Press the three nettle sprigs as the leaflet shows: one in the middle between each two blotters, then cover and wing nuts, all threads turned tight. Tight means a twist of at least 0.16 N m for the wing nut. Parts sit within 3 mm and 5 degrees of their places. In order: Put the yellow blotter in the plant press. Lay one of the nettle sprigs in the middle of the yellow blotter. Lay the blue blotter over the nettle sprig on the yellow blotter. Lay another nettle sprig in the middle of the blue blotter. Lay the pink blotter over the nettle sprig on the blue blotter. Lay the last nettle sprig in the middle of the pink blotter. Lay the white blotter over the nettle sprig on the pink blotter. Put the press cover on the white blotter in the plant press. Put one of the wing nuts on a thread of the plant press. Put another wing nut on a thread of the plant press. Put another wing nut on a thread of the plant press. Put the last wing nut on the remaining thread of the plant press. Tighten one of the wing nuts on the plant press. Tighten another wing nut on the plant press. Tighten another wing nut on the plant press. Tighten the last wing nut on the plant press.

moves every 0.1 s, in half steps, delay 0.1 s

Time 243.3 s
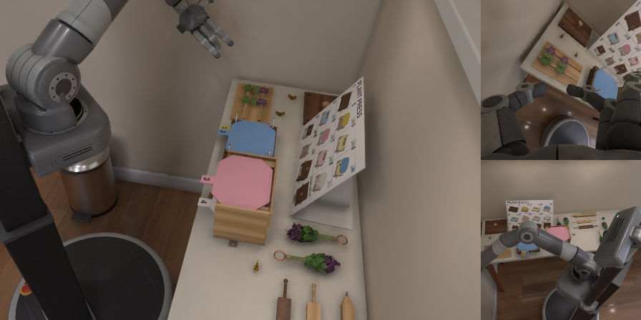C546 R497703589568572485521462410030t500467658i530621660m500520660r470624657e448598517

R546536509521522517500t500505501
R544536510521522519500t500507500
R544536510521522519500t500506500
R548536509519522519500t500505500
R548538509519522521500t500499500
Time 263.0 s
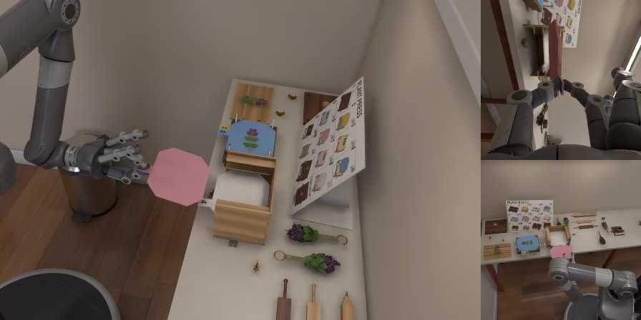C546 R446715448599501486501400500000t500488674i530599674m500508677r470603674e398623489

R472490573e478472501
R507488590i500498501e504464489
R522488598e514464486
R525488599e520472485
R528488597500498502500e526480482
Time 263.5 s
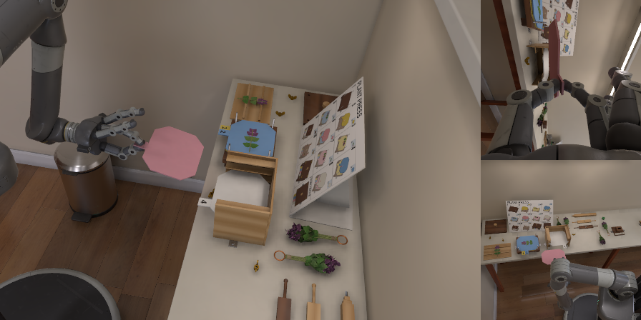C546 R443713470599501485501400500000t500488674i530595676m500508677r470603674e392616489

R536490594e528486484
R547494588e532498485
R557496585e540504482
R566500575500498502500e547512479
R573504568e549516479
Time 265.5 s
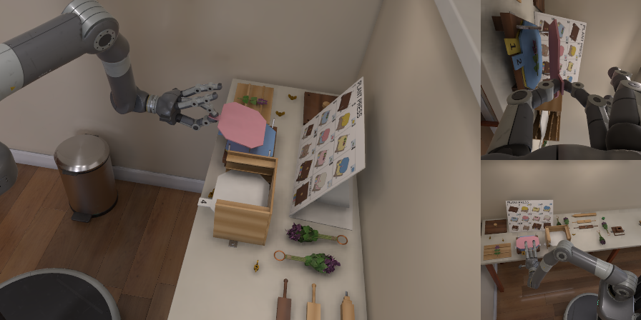C546 R494716508599505486505400499000t500488674i530595677m500508677r470603674e423625472

hold
hold
R520514497
R540528494
R547532493
R540532494
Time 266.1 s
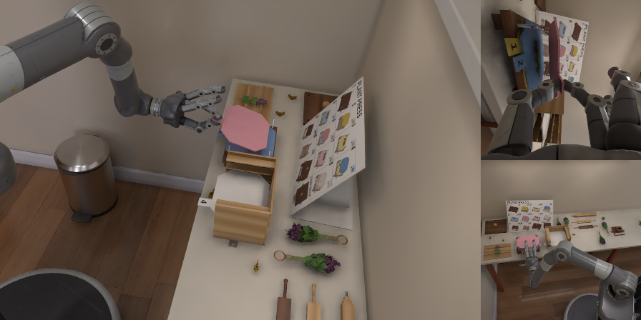C546 R499719507599505486505400499000t500488674i530595677m500508677r470603674e425629471

R518532495
R500534500e504532499
R494532501e502534502
R494532501
R492534501
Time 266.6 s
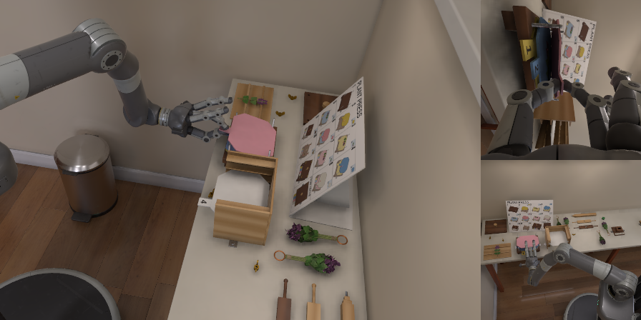C546 R503728507599505486505400499000t500488674i530595676m500508677r470603674e427638471

R494532501
R496530499
R498522500
hold
R500502500
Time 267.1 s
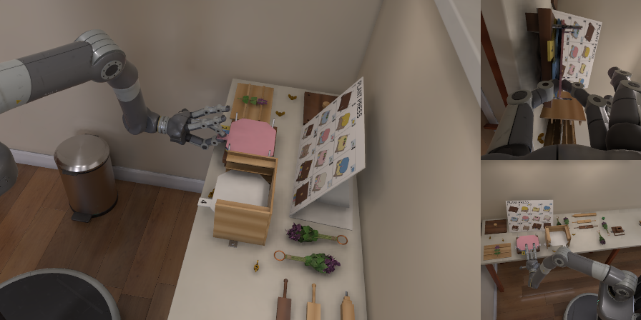C546 R502737507599505486505400499000t500487675i530595677m500508677r470603674e425646472

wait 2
Rt500514494m500475487r500504497
Rt500505498m500491496r500502499
Rt500499500m500501500r500501500
Rt500498500m500502500
Rt500497500m500503500
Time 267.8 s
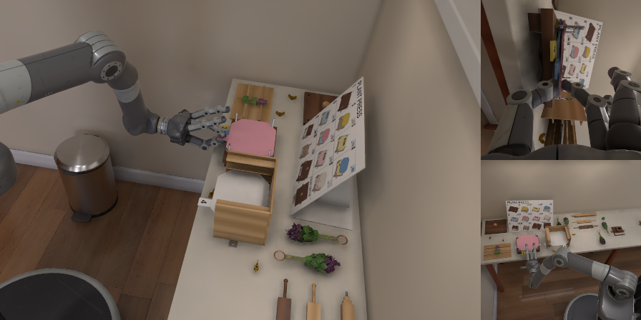C546 R502737507599505486505400499000t500486675i530595676m500509678r470603674e425646472

Rt500496500m500503500r500499500
Rt500494500i500515492m500507500r500511493
Rt500496500i500517491m500506500r500514491
Rt500499500i500517490r500513491
Ri500516489r500508494
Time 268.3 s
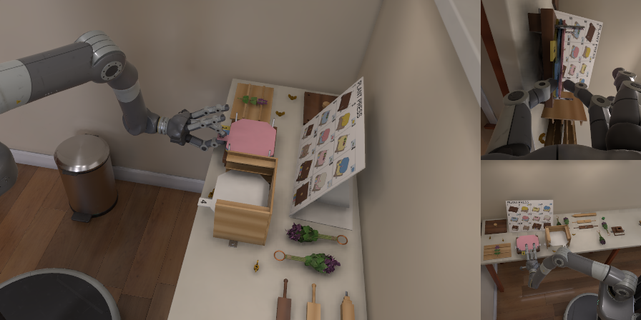C546 R502737507599505486505400499012t500480675i530605671m500516678r470611669e425646472

R496500501i500513490r500508493
R478498503i500510491r500508493
R458496506t500500501i500506495
R451490507501500504500e491480509
R453476507501502508500
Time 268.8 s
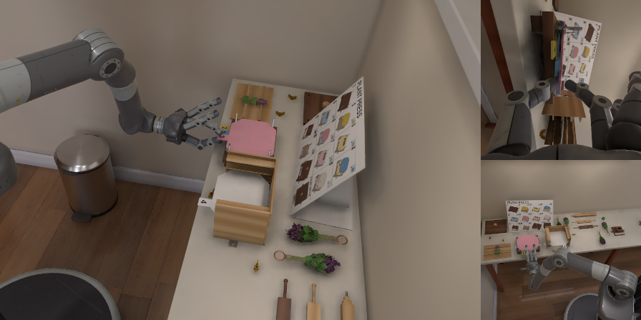C546 R497737508599505486505400499013t500481675i530623658m500517678r470620661e423644474

R460448504503502518500r500505496e517420479
R468418505504500530500e532382455
R474402504505502536500e529364439
R474400504505502536500e517368435
R474402504505500536500e510378428
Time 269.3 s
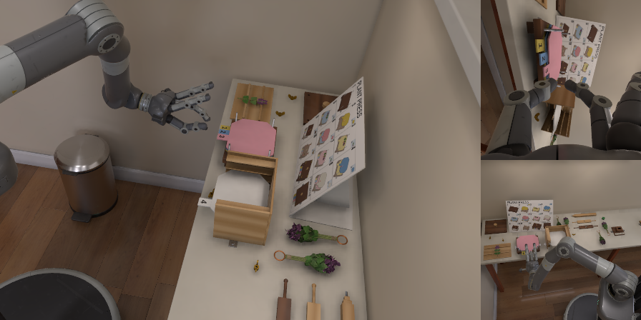C546 R487723509597522487522403497014t500481676i530625657m500517678r470624658e428620466

R476408503505500532500e504396429
R486442500503502520500
hold
R501500504498500502500
hold
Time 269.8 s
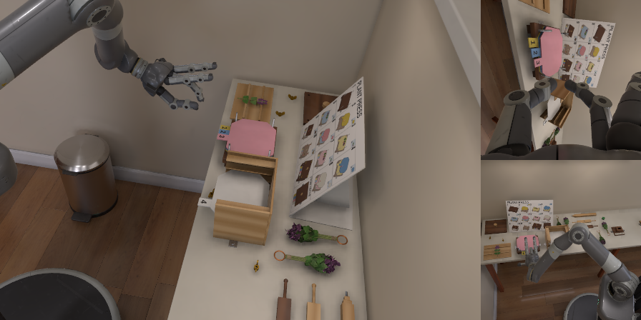C546 R481703510588547488546412493014t500481676i530625657m500517678r470625657e429598452

hold
Rt500499500m500501501
Rt500489504m500511504
Rt500469507m500534507
Rt500441504m500555504
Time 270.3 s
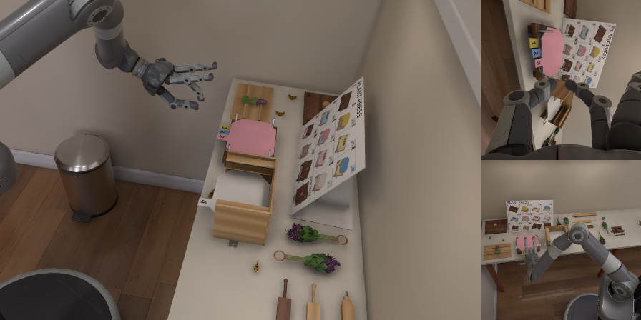C546 R481703510587547488547412494015t500480676i530625657m500518678r470625657e429598452

Rt500437497m500556498
Rt500452493m500544493
Rt500474493
Rt500488495
hold
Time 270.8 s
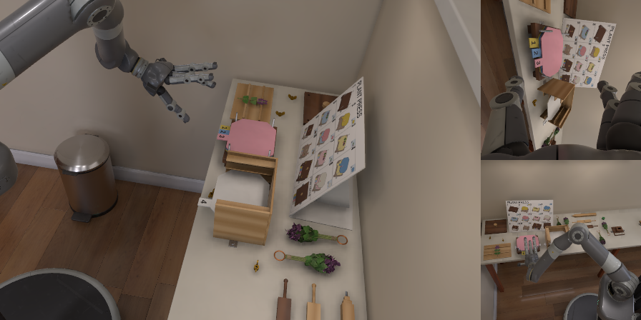C546 R481703510587547488547412494146t500415679i530625657m500584680r470625657e429598452

B501500500
Rt500498499 B508500500
B521500500
B535500505
B546501511
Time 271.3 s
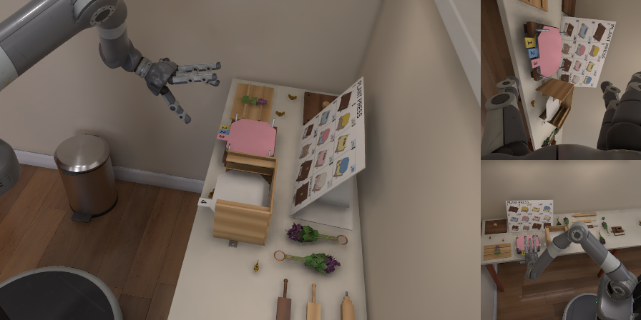C546 R485703510587547486546412493152t500407676i530625657m500590678r470625657e432598454

B553502511
B557502509
B557502506
B552502504
B544502503
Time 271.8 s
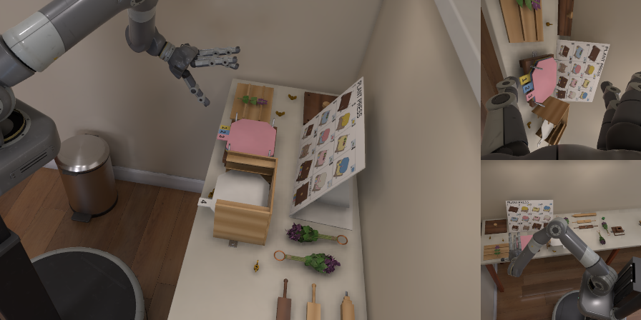C546 R500703537587547487547412494152t500407675i530625657m500590678r470625657e447598480

B533502502
B519502501
hold
hold
hold
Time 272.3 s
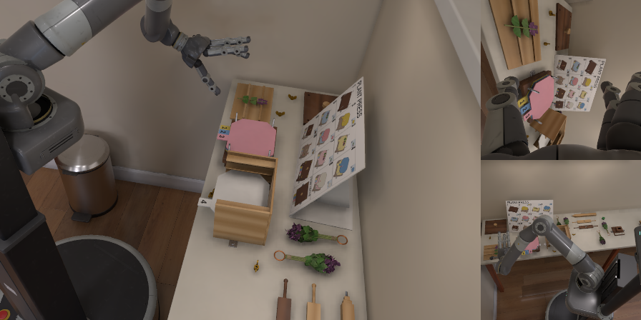C546 R507704552587547488547412494152t500407675i530625657m500590678r470625657e455598494

hold
hold
hold
hold
hold
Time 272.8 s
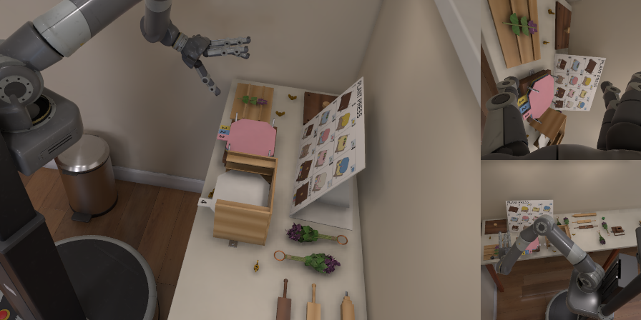C546 R507703551587547488547412494152t500407675i530625657m500590678r470625657e455598493

R504500514496494515500t500503500m500498500 B500500500
R508502527494488527500t500512500m500489500
R508502529492484529500t500513500m500488500
R502504528492482529500t500511500m500489500
R498504527492478527500t500509500m500490500
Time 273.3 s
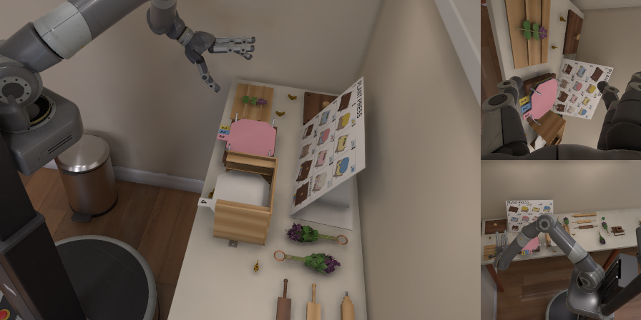C546 R508704555580560491560420502141t500416676i530625657m500581679r470625657e458597488

R497506523491474524500t500507500m500489500e525508462
R497508521491474522500t500506500m500489500e525512464
R495510521491472520500t500506500m500490500e522512469
R495510519490470518500t500507500m500489500e520512471
R496510517490470516500t500508500m500489500e520516473
